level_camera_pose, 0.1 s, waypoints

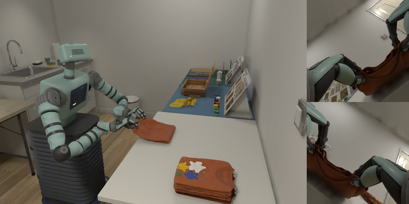R -117 621 1228, 87 48 -1, 48 -87 -14, 1, tips 13 28 106, 18 41 105, 4 42 106. L -82 621 1351, 76 48 -45, -47 87 13, 1, tips 13 -29 105, 19 -43 106, 2 -42 107. Base. Camera 690, -1 35 94, 100 3 0
R471655557587548499548413486001t500500500i500500500m500500500 L480655588576548455453587513001t500500500i500500500m500500500 B500500500

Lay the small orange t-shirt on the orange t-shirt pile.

R472651556583556501555418484000t504534484i496479489m500488493 L480651588571556457445582515000t504467483i496520489m502512492
